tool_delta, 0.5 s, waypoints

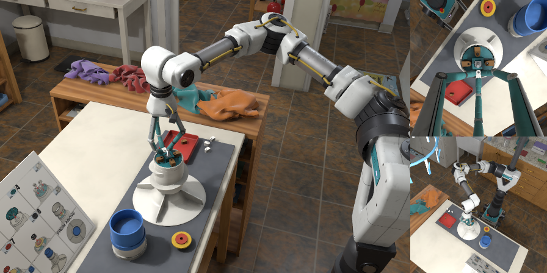R -98 783 894, 0 100 0, -100 0 6, 10, tips 0 -12 198, 10 6 198, -9 5 198. Base. Camera 979, 2 63 77, 100 -4 0

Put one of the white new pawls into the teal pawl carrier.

R500500500500500500504t500498500i502501500m498501500 B500500500
